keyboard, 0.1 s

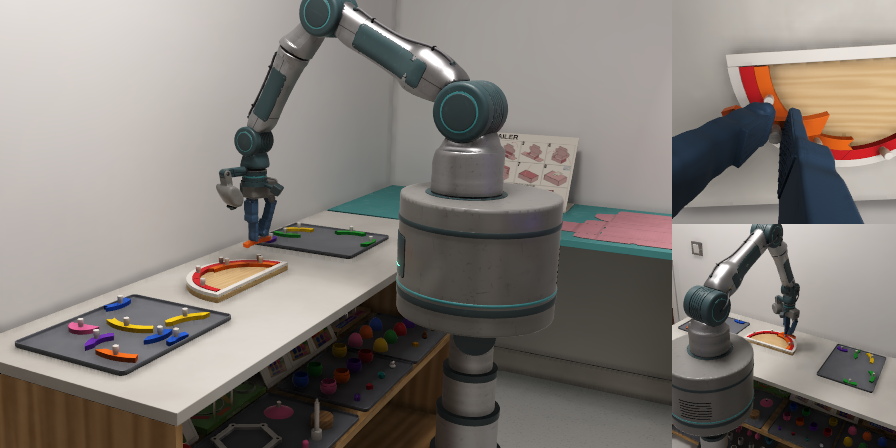R -200 473 1878, 1 100 0, -74 1 -68, 10. Base. Camera 1332, 0 23 97, 100 -2 0

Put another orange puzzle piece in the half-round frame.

> a20 s20 q7 x2
